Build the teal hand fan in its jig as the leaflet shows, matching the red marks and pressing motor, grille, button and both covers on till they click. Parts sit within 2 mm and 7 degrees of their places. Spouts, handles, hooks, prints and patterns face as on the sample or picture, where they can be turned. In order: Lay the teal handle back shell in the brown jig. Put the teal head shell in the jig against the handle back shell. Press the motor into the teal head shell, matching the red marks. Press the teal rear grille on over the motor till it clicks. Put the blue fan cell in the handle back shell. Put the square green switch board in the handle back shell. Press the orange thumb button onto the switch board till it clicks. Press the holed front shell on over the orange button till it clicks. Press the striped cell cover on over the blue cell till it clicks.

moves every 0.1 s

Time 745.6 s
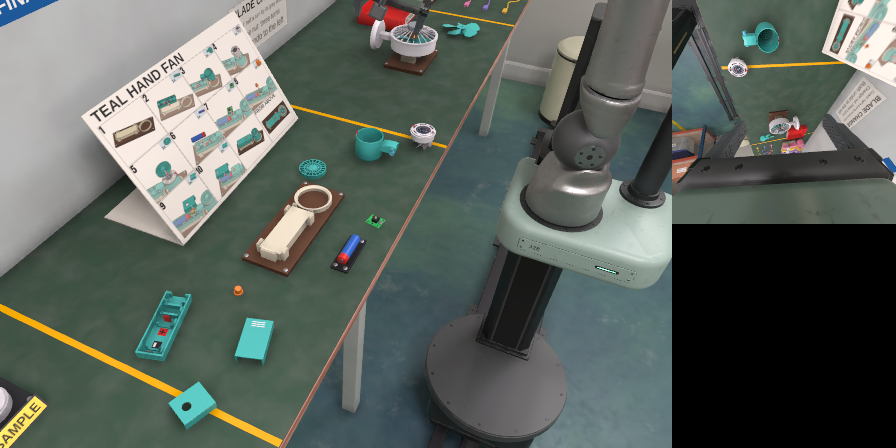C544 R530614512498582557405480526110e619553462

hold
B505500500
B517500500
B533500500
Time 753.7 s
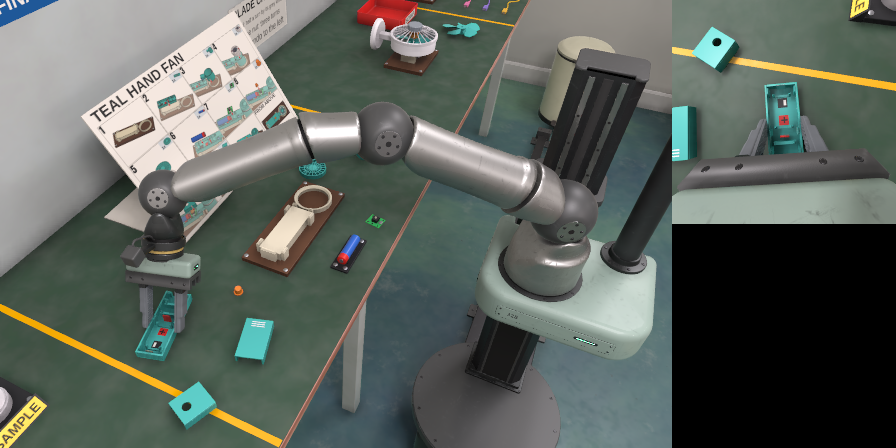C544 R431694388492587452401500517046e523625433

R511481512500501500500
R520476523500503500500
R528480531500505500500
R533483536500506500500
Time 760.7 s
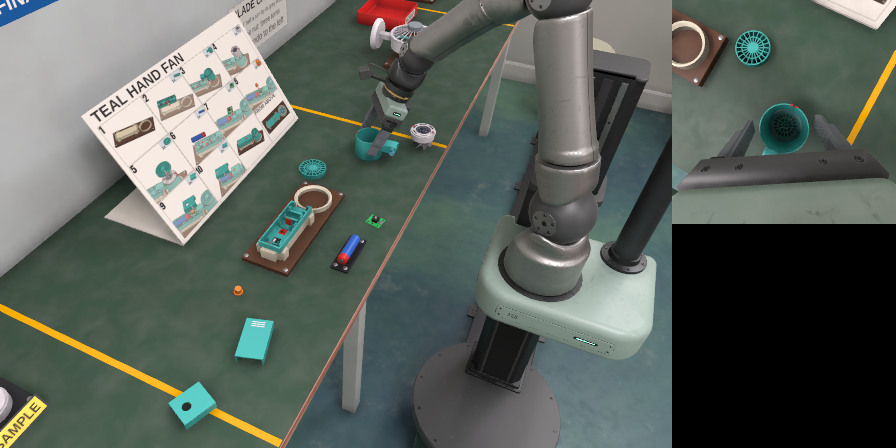C544 R523688515458591494486500599087e588579460

R499502500500500500460
R499501500500500500460
R499501500500500500460
R500501500500500500490
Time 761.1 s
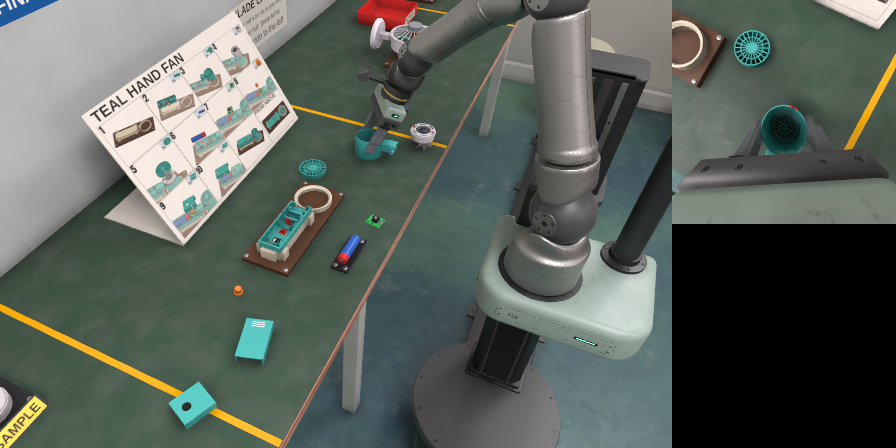C544 R522688515458591494486500599056e588579460

R500501500500500500490
R500501500500500500490
R500501500500500500490
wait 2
R500501500500500500508
hold
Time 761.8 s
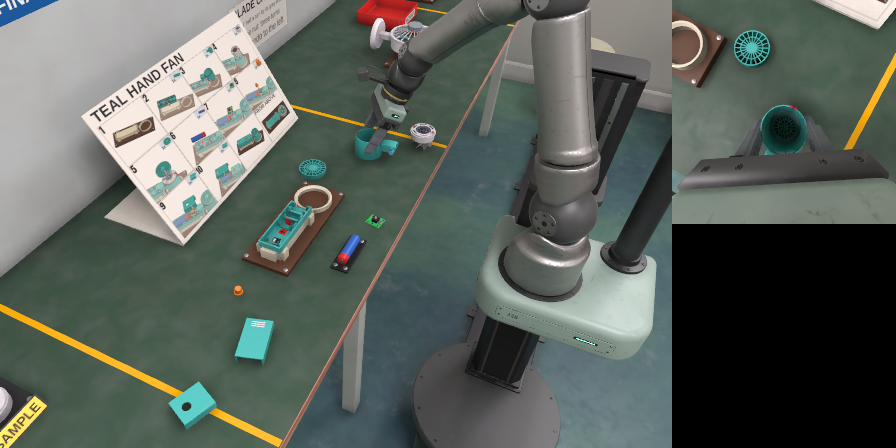C544 R522688515458591494486500599056e588579460

R500501500500500500508
R500501500500500500508
hold
R500501500500500500508
R500501499500500500510
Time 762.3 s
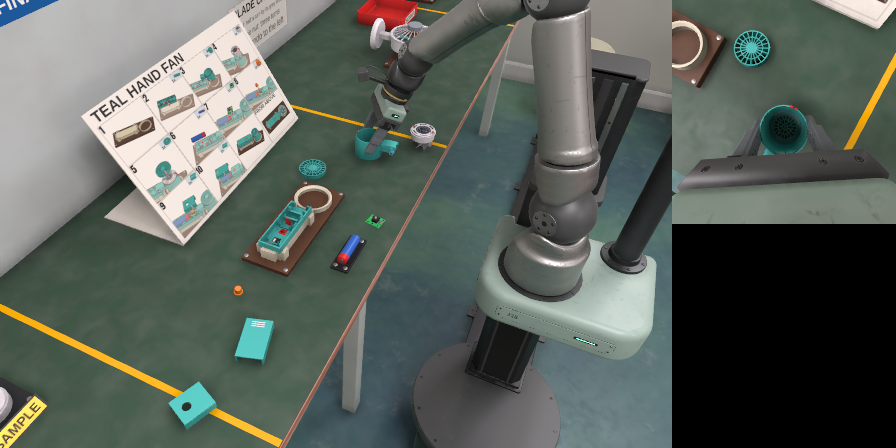C544 R522688515458591494486500599059e588579460

R500501499500500500504
R500500500
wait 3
R500500500500500500497
hold
hold
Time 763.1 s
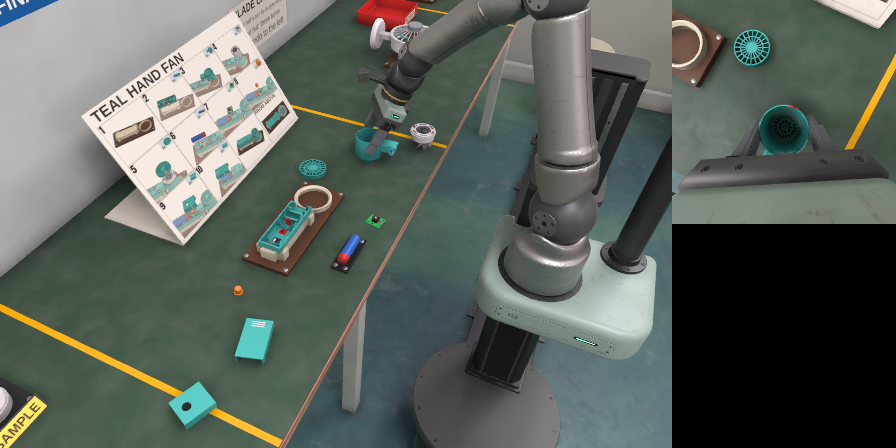C544 R522688515458591494486500599061e588579460

hold
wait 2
R497493497500504500500
R495487492500508500500
R492488487500512500500
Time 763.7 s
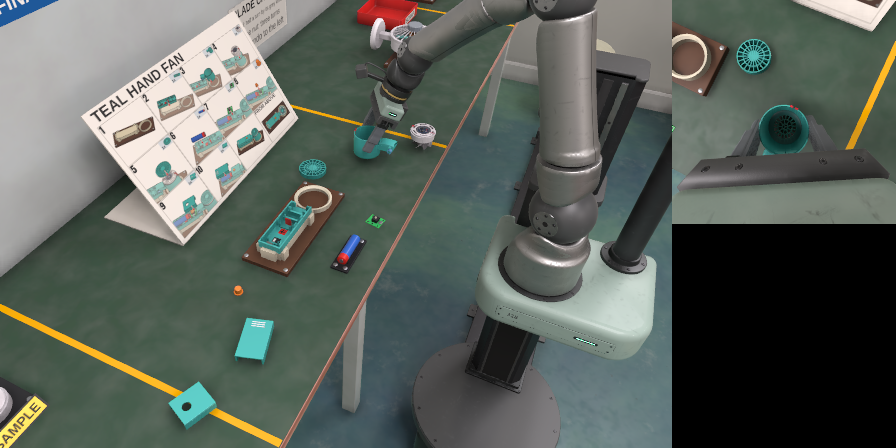C544 R521685513458591496492500600061e589578457

R490491485500516500500
R489493484500518500500
R488494483500518500500
R488495483500518500500
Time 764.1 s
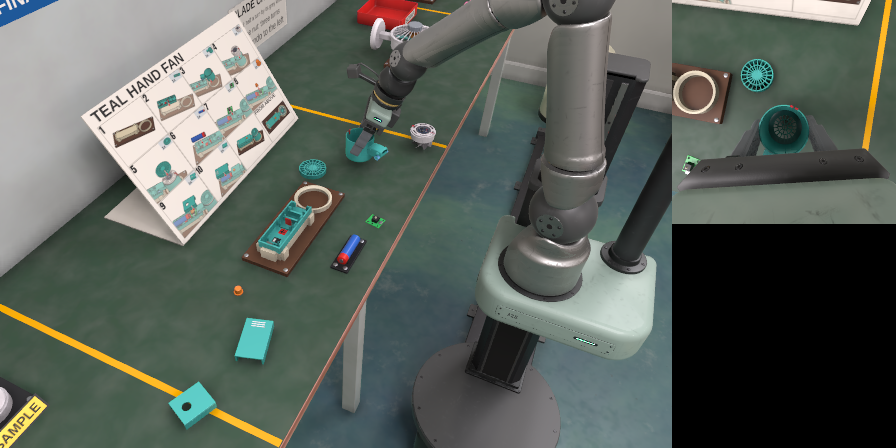C544 R515682505458591509521500598061e592576449

R488495483500518500500
R488495483500519500500
R488496483500519500500
R489497483500518500500
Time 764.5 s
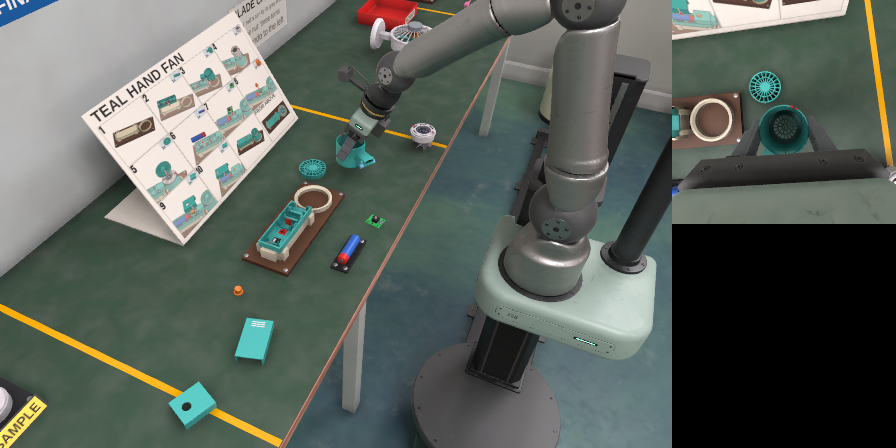C544 R510680497463591520547500588061e593575443

R488497483500518500500
R488497483500519500500
R488497483500519500500
R489497483500519501500
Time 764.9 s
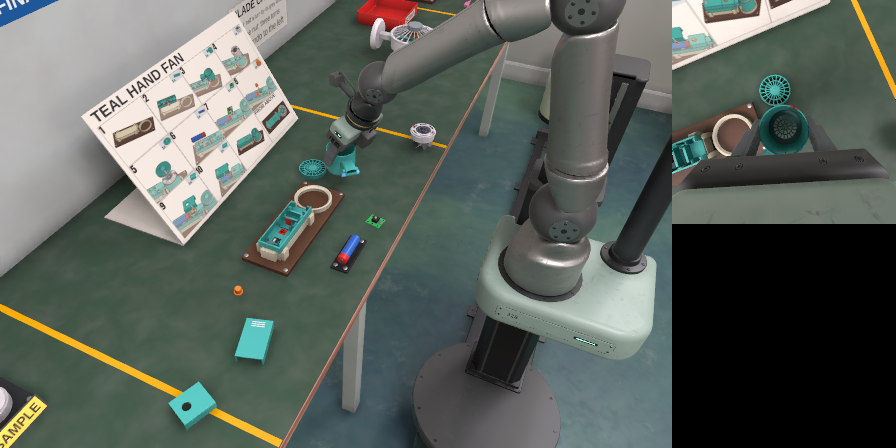C544 R505679490470590530570500572061e591575440

R489498484500519501500
R489498483500519500500
R488498483499519500500
R488499483499518500500
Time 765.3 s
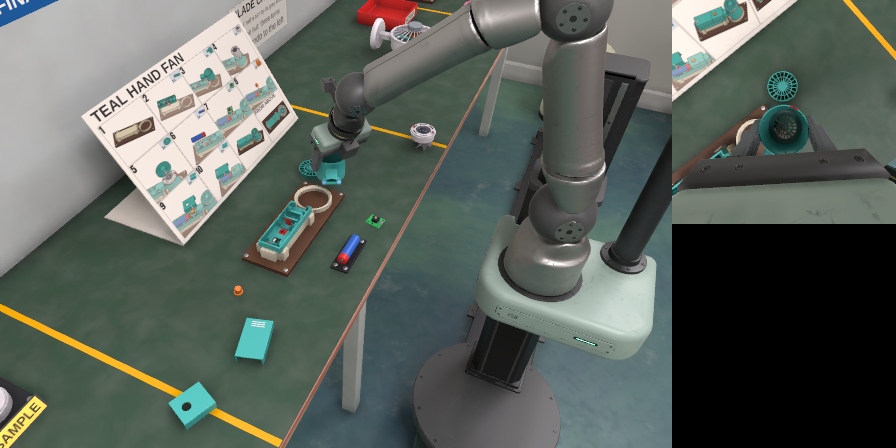C544 R501678483478590536585500552061e586576438

R488500483500518500500
R488500483500518500500e482505497
R489500483500518500500e482506498
R489501485500517500500
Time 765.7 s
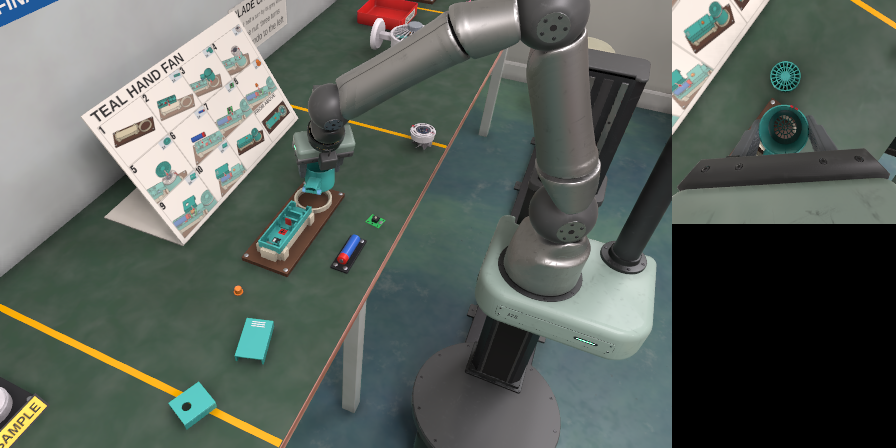C544 R495678475490590541597500523061e578578436

R490503485500515500500
R493506489500511500500
R496508494500507500500
R498506498
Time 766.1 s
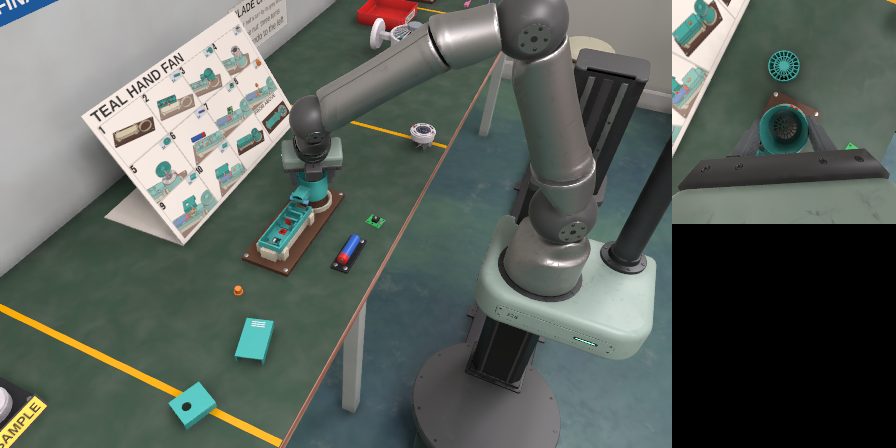C544 R492680471497590543600500509061e571580434

R500504500
R500503500
hold
hold
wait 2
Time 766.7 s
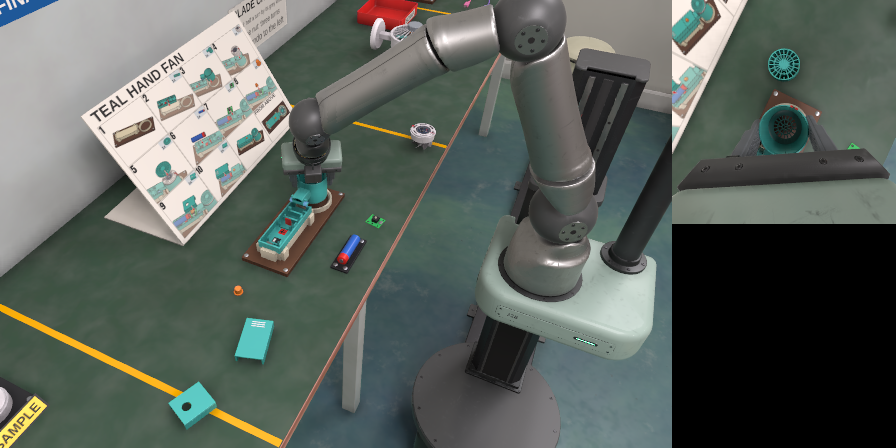C544 R492681471496590542600500509061e570581434

R500501500
R500503501
R500505501
R500505500
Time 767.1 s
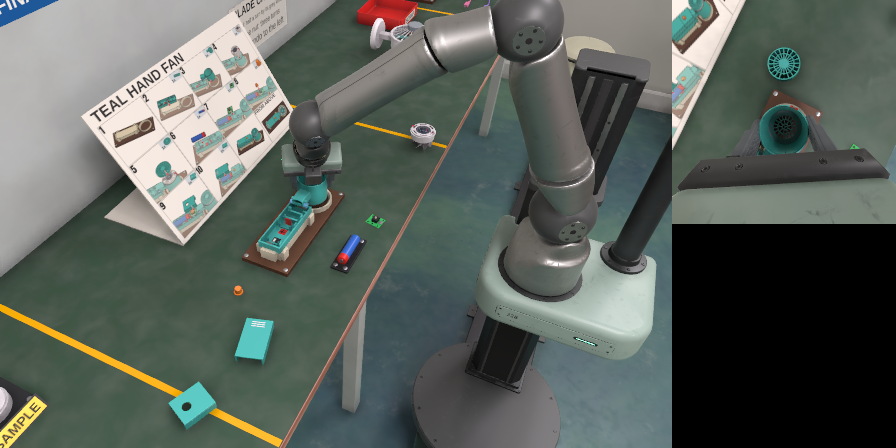C544 R492683471496590542600500509061e569581434

R500505500
R500505500
R500506500
R500506500
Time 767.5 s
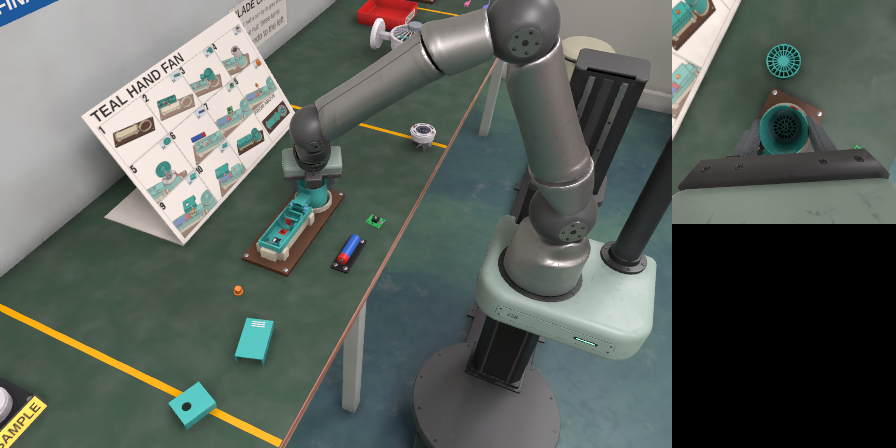C544 R492685471496590542600500509061e568582434

R500504500
hold
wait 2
R500501500500500500516
R500500500
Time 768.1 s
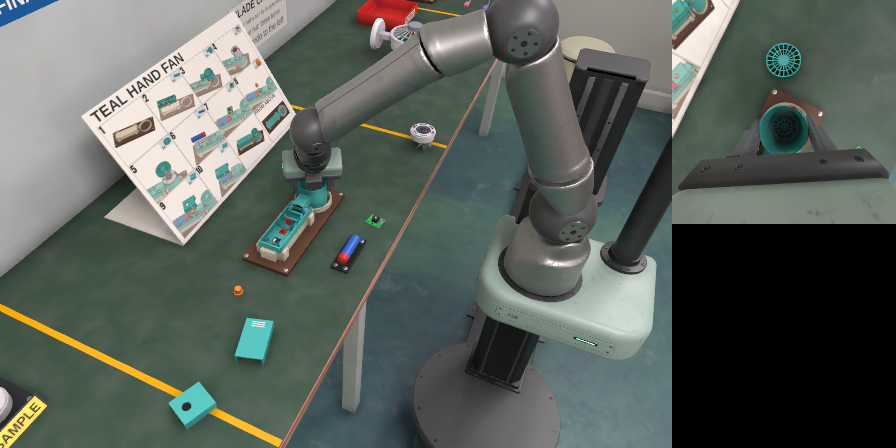C544 R492686471496590543600500509061e568582434

hold
hold
hold
hold
R500485500
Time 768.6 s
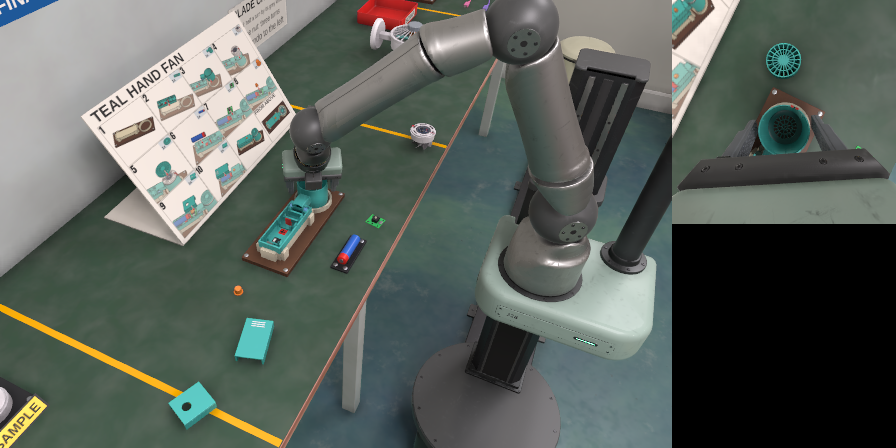C544 R492685471496590543600500509077e568582434

R502471501
R513468509500494501500
R523473519500487500500
R531481525500483500500
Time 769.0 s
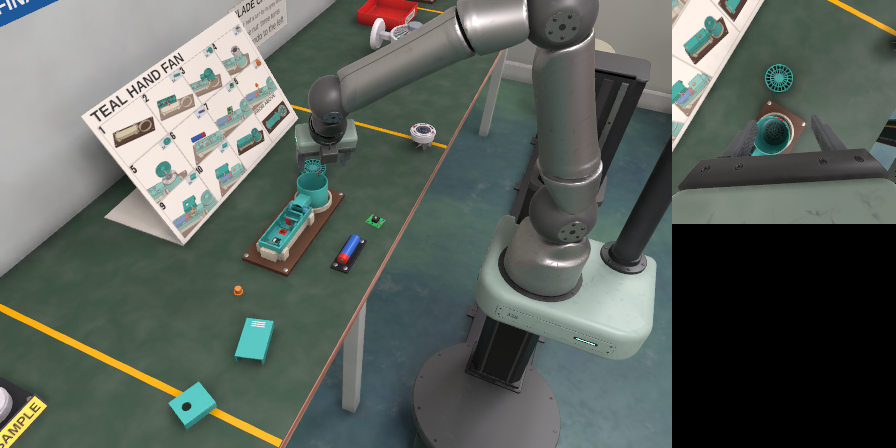C544 R499672477490590542598500522077e580577435

R534490527499482500506
R535496528499481500500
R535498528500481499500
R535500527500481499500
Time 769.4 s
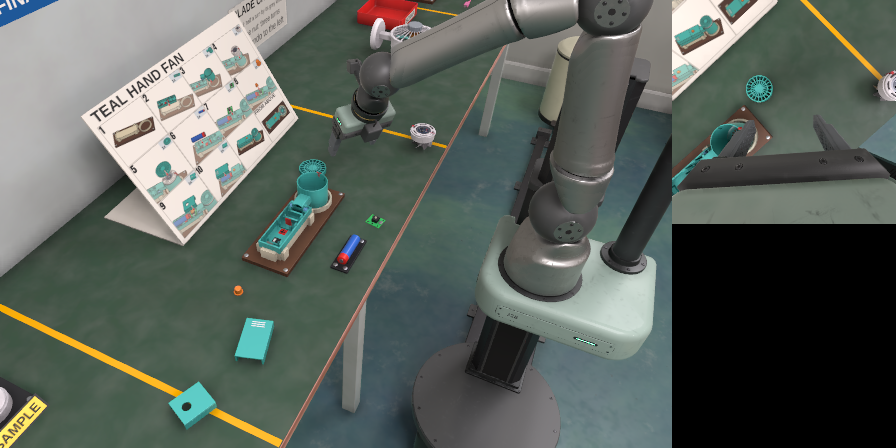C544 R514670489479591536587500549083e598574437

R535501527500481500500
R535502528500481500500
R534503528500481499500
R534504528500480499500
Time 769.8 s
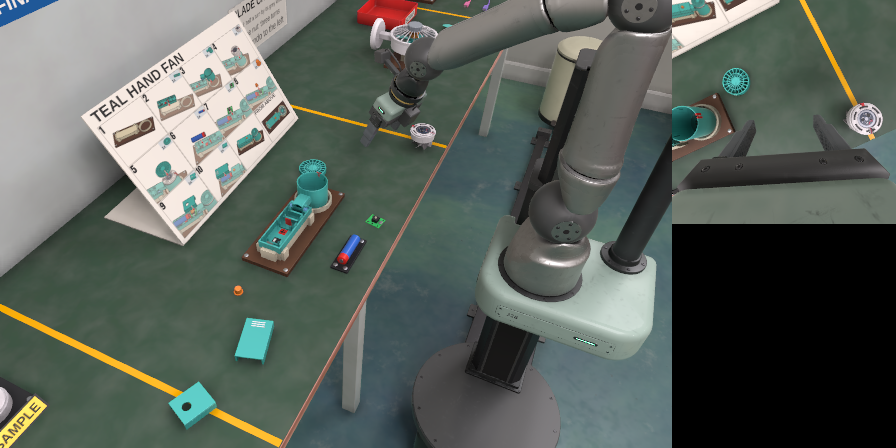C544 R528671499471591530572501569083e610573438

R534505528501480500500
R534506528501480500500
R534506528500480499500
R534507528500481499500
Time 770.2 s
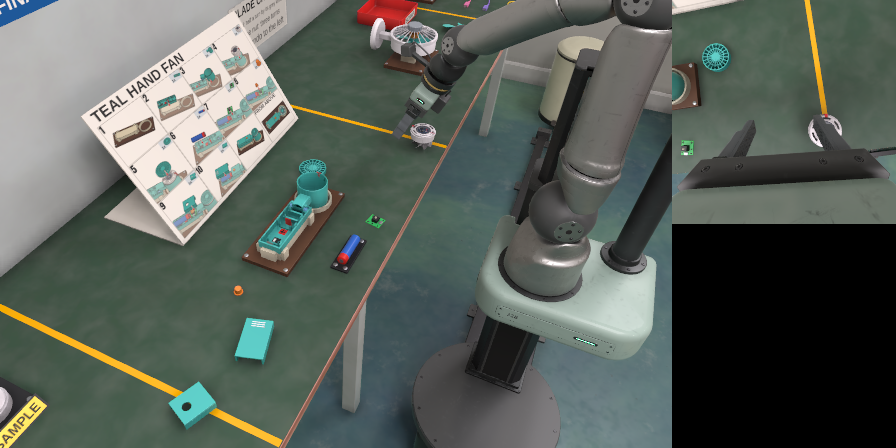C544 R545674513462591518545501589083e614573440

R533509527500481499500
R529510524500482499500
R522510522501485500500e454503509
R513510515501491500500e465504511
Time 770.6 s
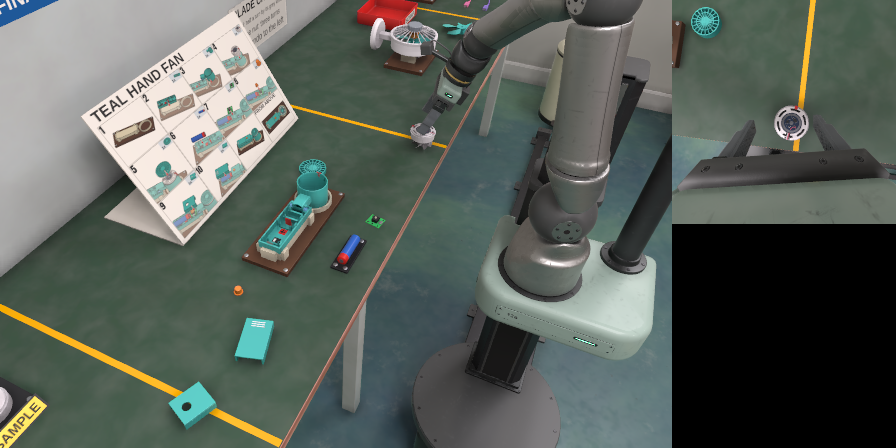C544 R557678523459591509523501597083e598574444

R505510508501495500500e476504509
R500507502
hold
hold
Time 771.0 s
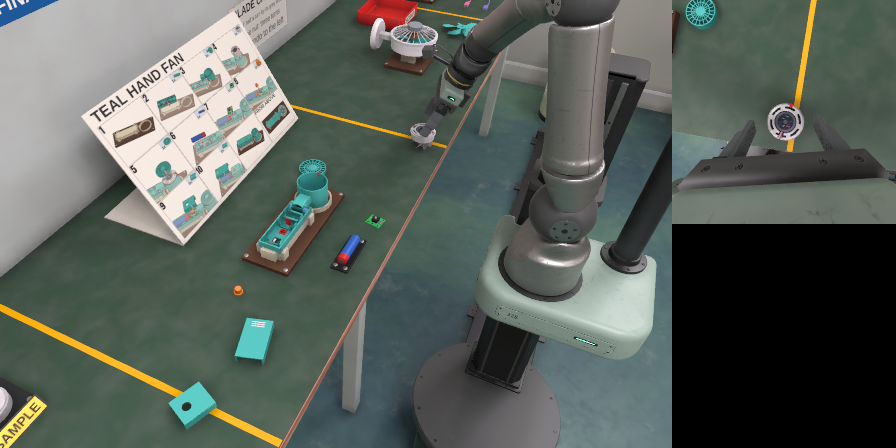C544 R557681524459591509520500598083e592575446

R499500500
hold
hold
R498505501500506500500
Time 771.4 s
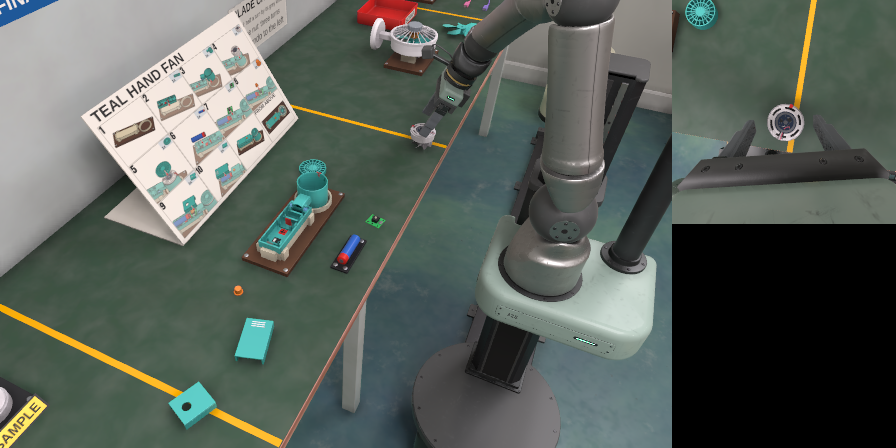C544 R557681525459591509521500598083e592575446

R496510503500511500500
R496511502499508500500
R497509501
R498505501
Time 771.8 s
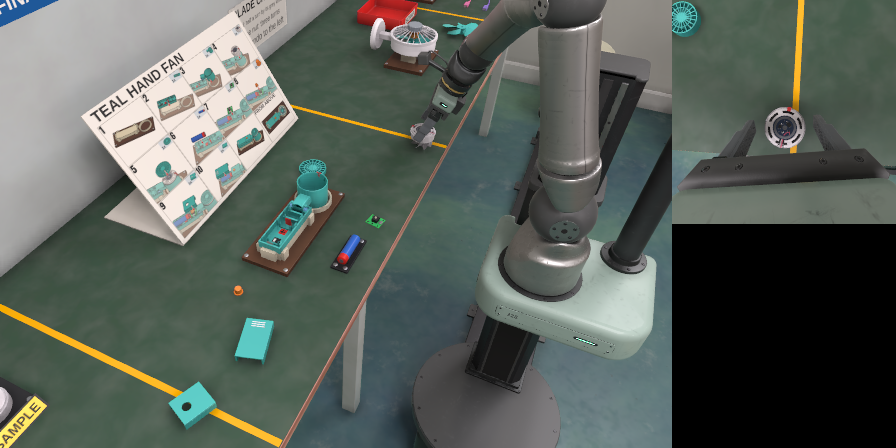C544 R555685525460591512530501595083e588576447

R499501501501500500496
R500500500
R500501500500500500496
hold
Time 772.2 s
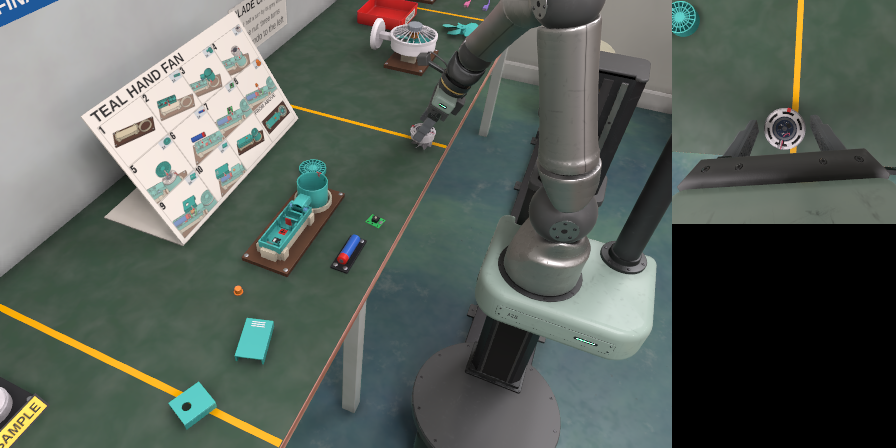C544 R555685525460591513530500595075e587576447

R499501500500500500496
R500500500
R500500500500500500496
hold
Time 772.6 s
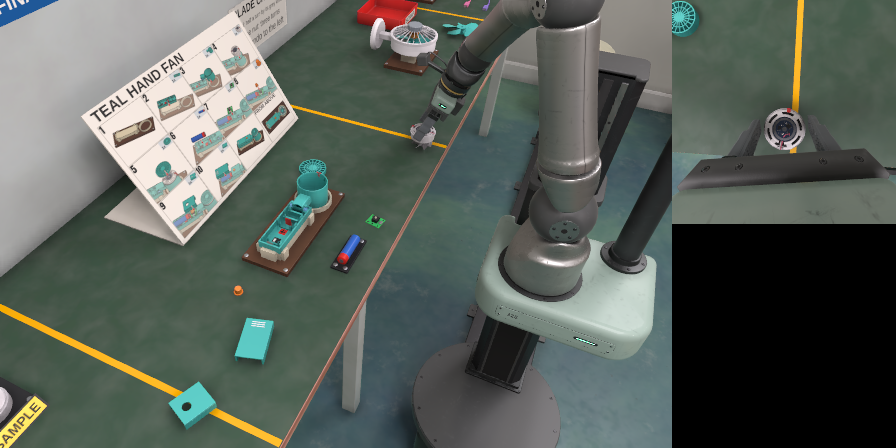C544 R555686526460591513531500595067e587576448

R500500500500500500496
hold
R500500500500500500496
hold
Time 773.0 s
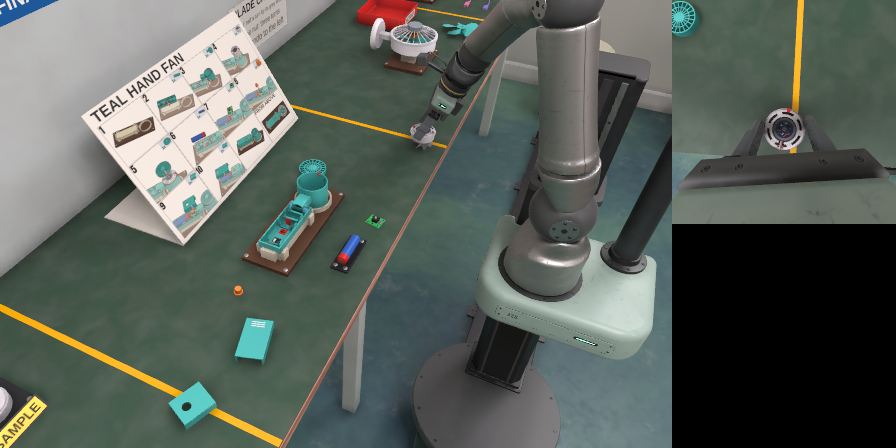C544 R555686526460591513531500595060e587576448

R499499499500500500496
R494492494500504500500
R488484489500508499496
R482483484500511499500
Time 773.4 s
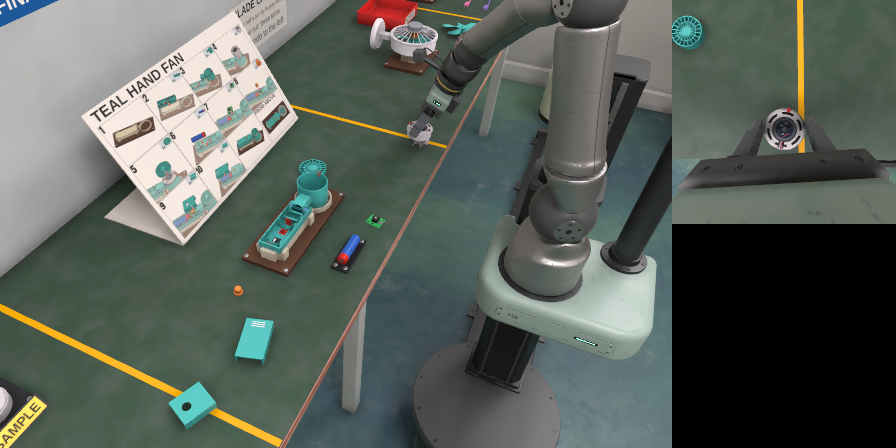C544 R551681522462591516538500592059e593575444

R478487481500514500500
R476488479500516501500
R474488478500516501500e525499496
R473488477500517500500e509499492
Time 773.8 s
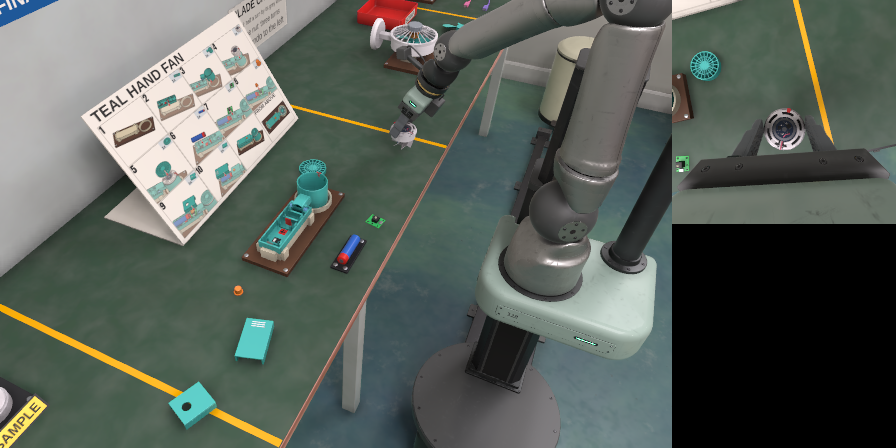C544 R540676513467591525559500581059e609573441

R472489476499519500500e502500492
R470489474499519501500
R470489473500519500500
R470489473500520500500
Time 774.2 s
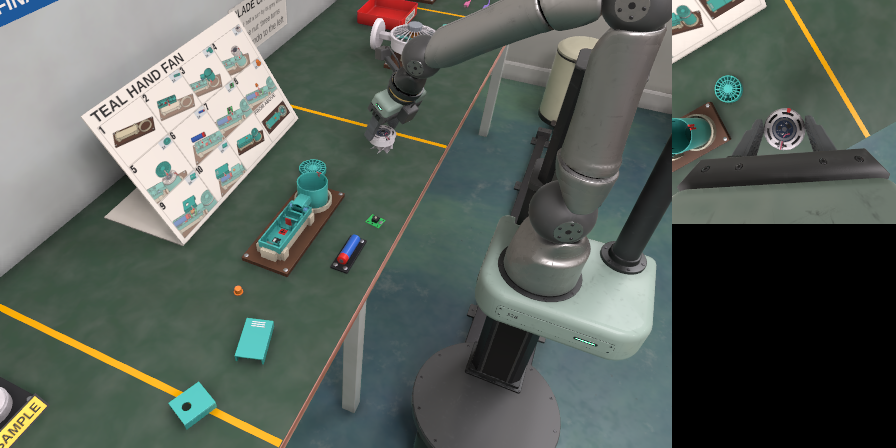C544 R527671501475591533579500561059e608573438

R470491474500520500500
R469492474500520501500
R470492474500520501500
R470492474499519500500
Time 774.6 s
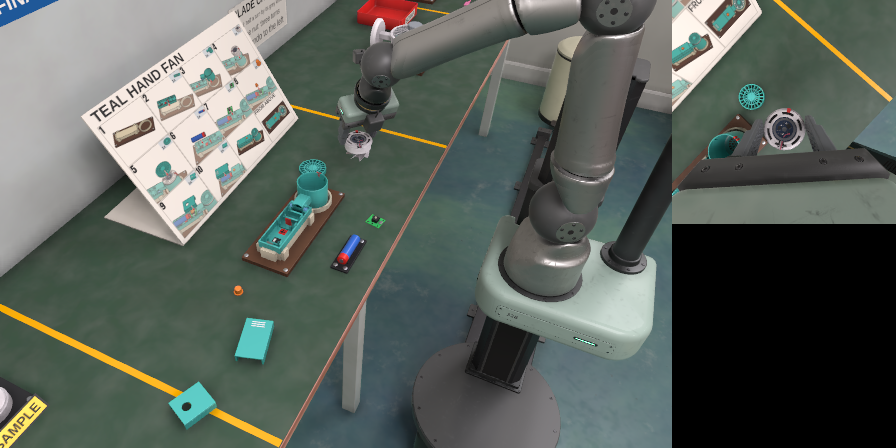C544 R514667490486591539594500535059e599573437

R469493474499519500500
R470494474500519500500
R470495474500519500500
R471498475500519501500
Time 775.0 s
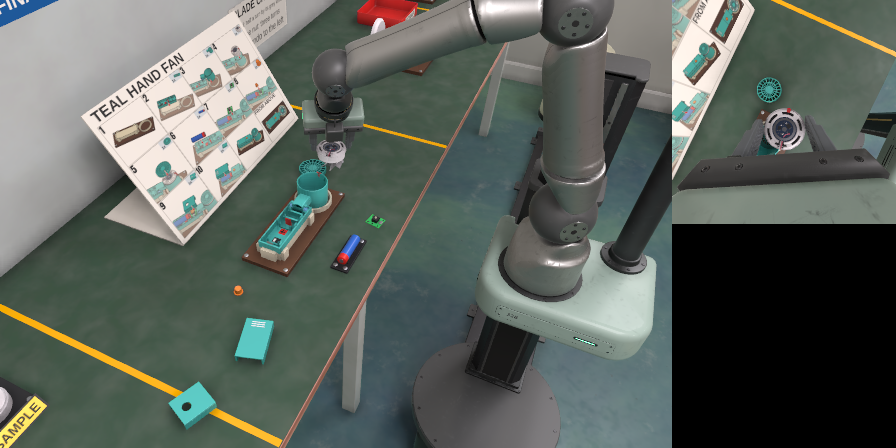C544 R500664478498591541600500506059e585576435

R474501477500517501500
R480504482500513500500
R487508489500508500500
R494509495500504500500
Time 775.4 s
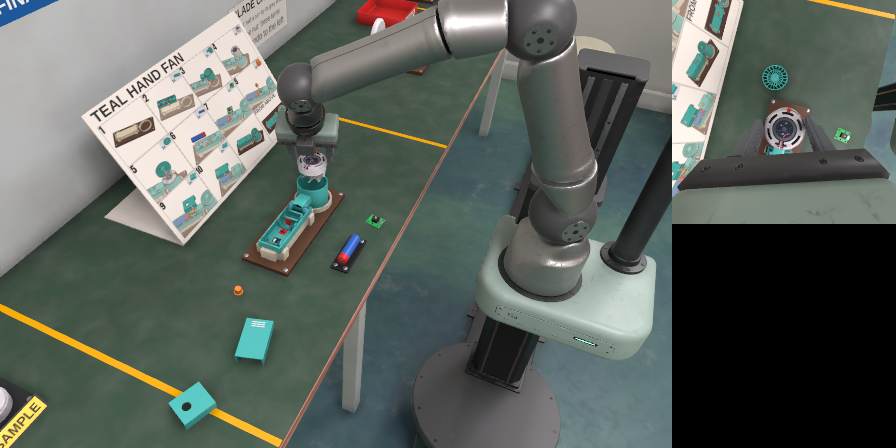C544 R492667471505591541599500489059e573580432

R498506499
hold
R500501501
hold
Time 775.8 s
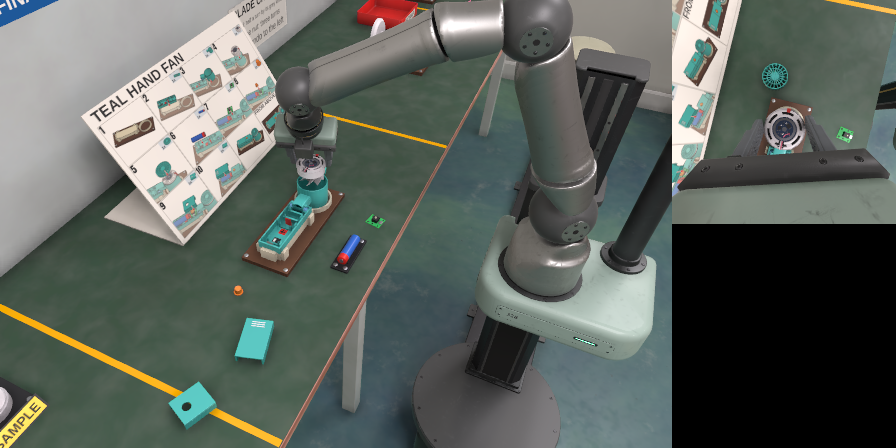C544 R492668471505591541599500488059e571580432

hold
R500500500500500500492
R501502500
R501504500
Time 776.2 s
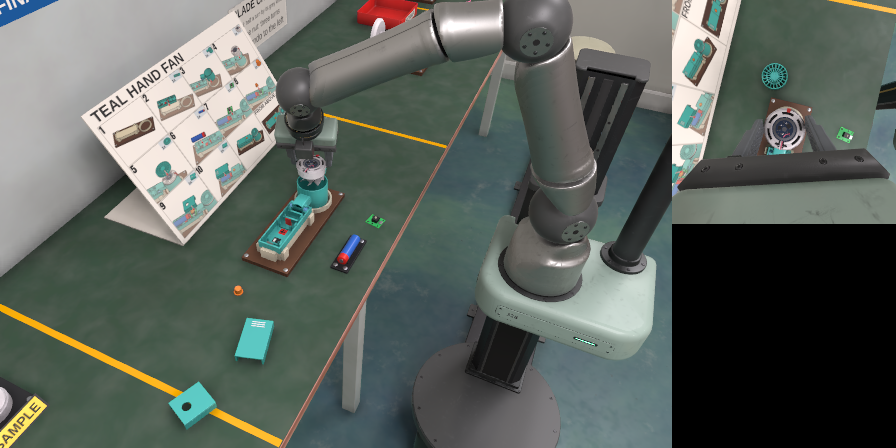C544 R492669471505591541599500488059e571580432

R501505500
R500505500
R500505500
R500505500
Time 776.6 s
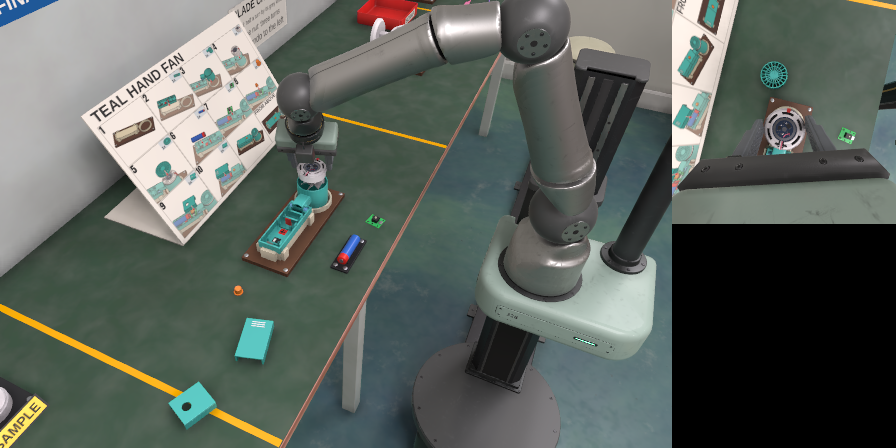C544 R492671471505591541599500488059e571581432

R500505500
R500505500
R500504500
R500504500
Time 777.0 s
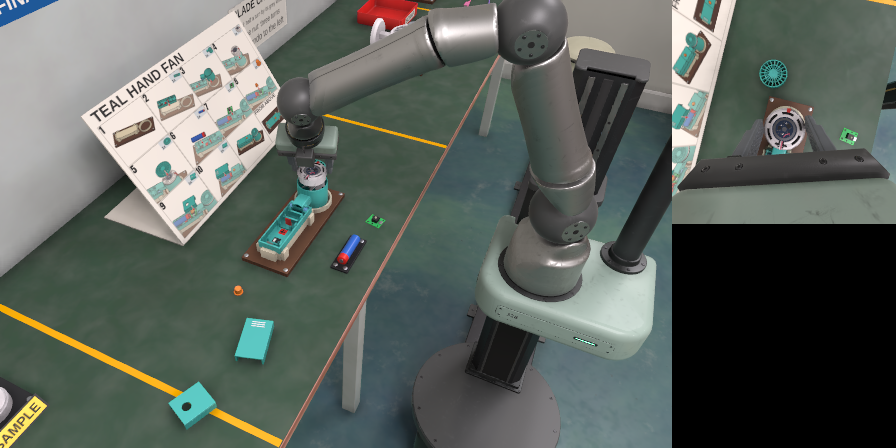C544 R492673471505591541599500488059e570581431

R500505500
R500505500
R500505500
R500505500
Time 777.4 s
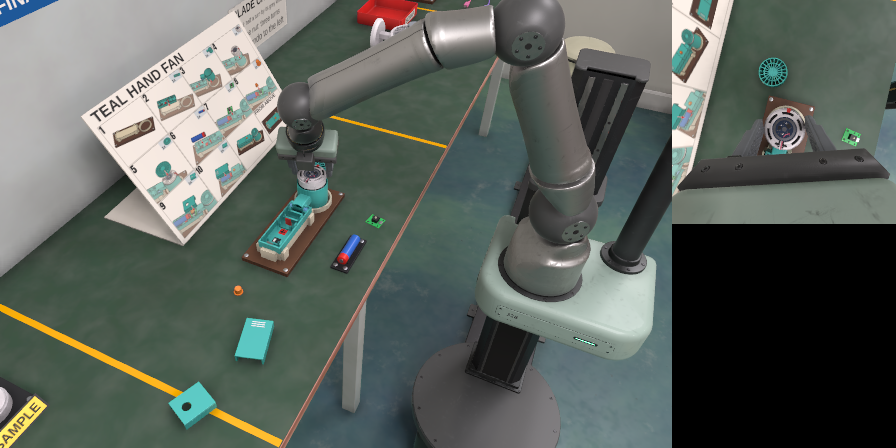C544 R492675471505591541599500488059e569581431

R500505500
R500505500
R500505500
R500505500
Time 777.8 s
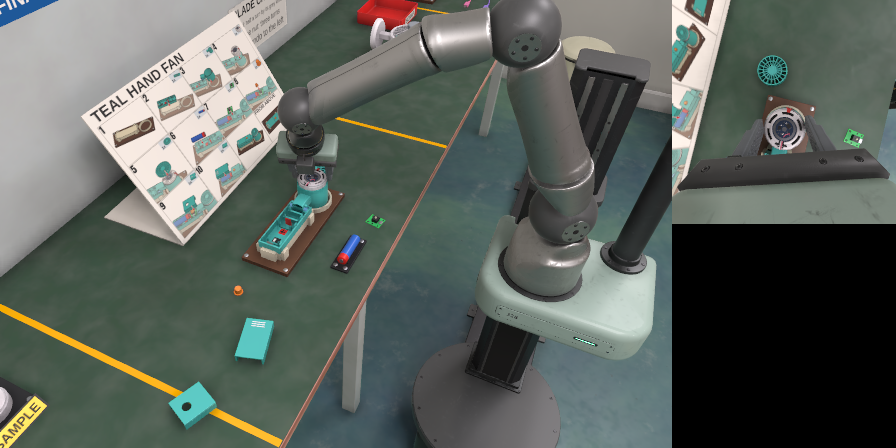C544 R492678471505591541599500488059e568582431

R500505500
R500505500
R500505500
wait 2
R500507500
R500510500
R500512500
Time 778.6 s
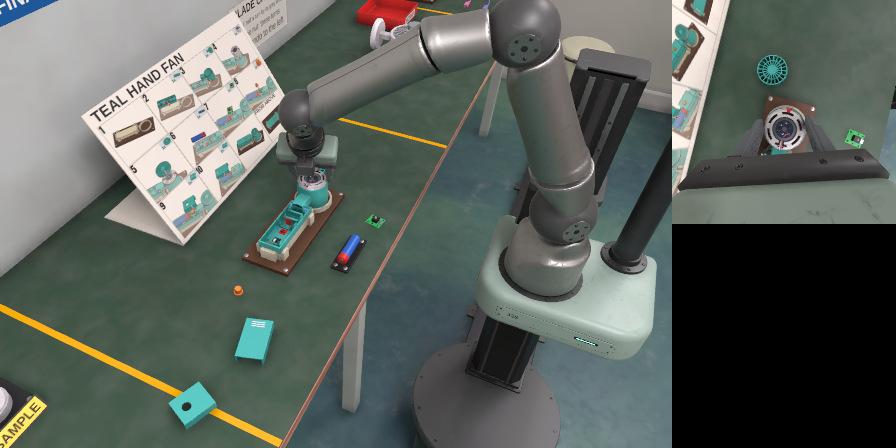C544 R492678471505591541599500488059e567582431

R500514500
R500516500
R500517500
hold
hold
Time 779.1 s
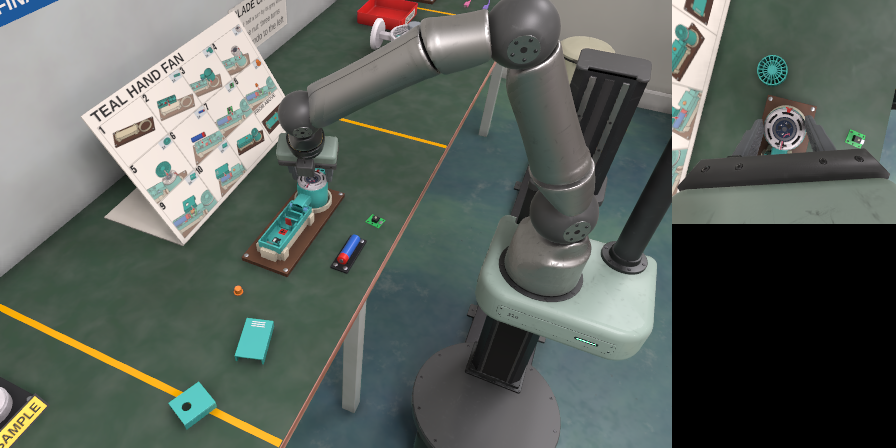C544 R492678471505591542599500488059e567582431

R500509500
R500502500499500500512
R500501500
R500500500
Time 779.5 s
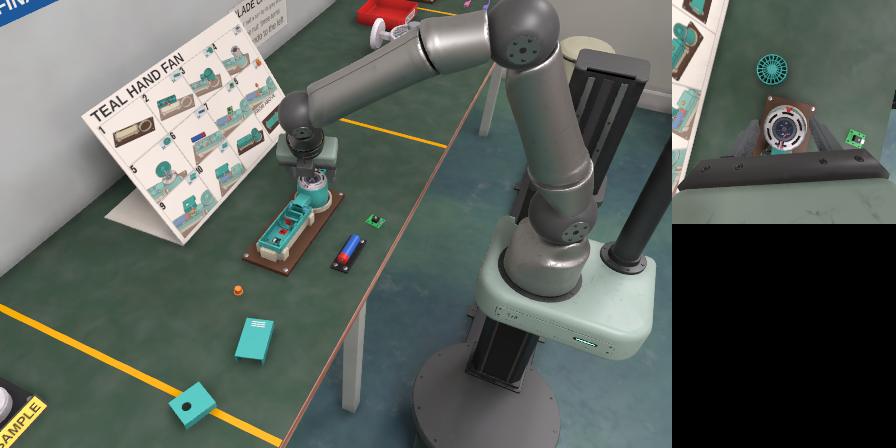C544 R492679471505591542599500488071e567582431

hold
hold
hold
R500490502500498500500
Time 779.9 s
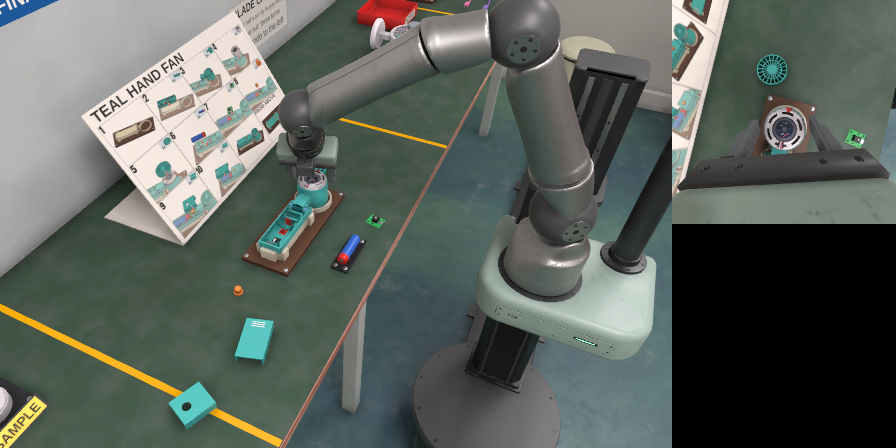C544 R492678471505591541599500488071e568582431

R500482505500495500500
R501486511500490500500
R500496516501485500514
R500503518501483500500
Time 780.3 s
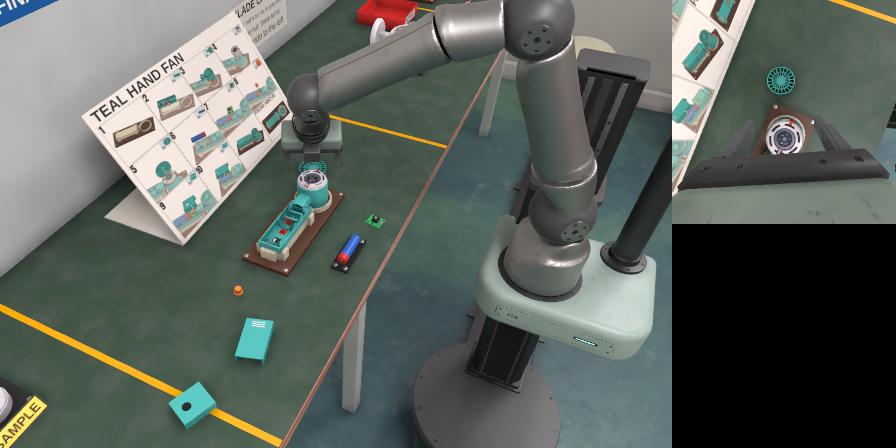C544 R493673476499591542600500503085e572580433

R501507518501483500500
R501508519501483500500
R500510519500483500500
R500512519500483500500
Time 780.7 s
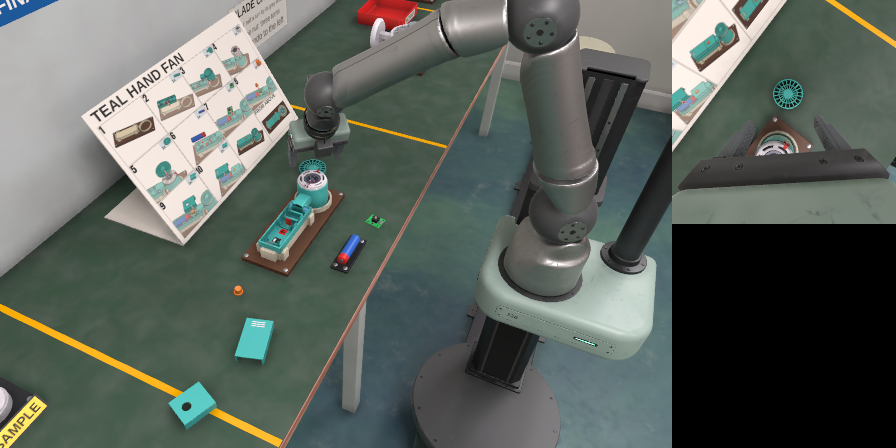C544 R493677485486590541595500532085e575579436

R500513520501483500500e502499512
R500514520501483501500
R499515520500483501500
R499515517500485500500
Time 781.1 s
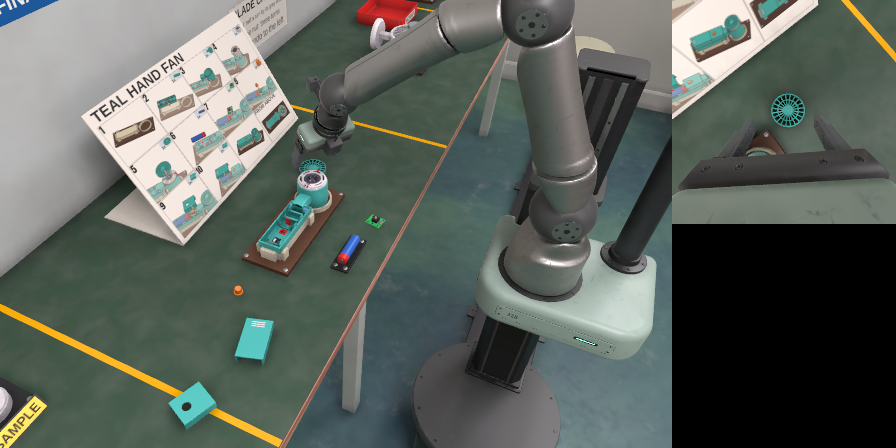C544 R492684494476590536583500555085e575579441

R499515515501489500500
R498513510500493500500
R498510506
R498506503
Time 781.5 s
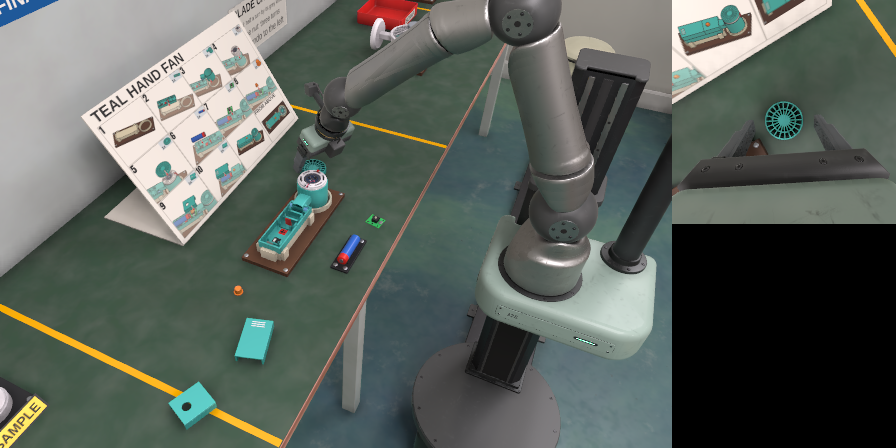C544 R492689498473590534578500562085e572581445

R499503501
hold
hold
hold
R498505502
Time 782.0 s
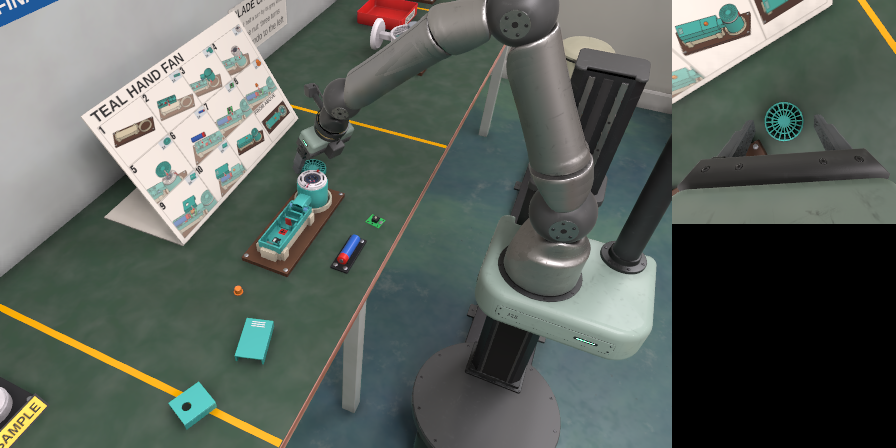C544 R492689498473590534578500562085e571581445

R496511503
R496512504
R498509503
R499505502
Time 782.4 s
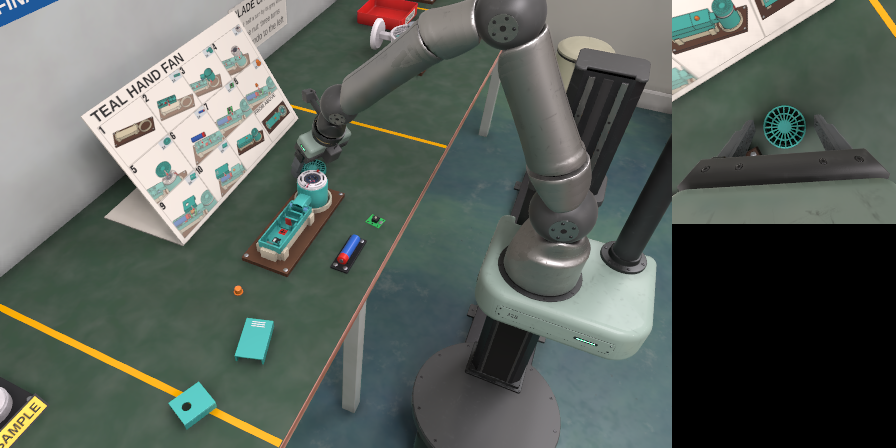C544 R490694500473590534578500562085e567583447

R499502501500499500497
R500501501
R500501501500500501497
hold
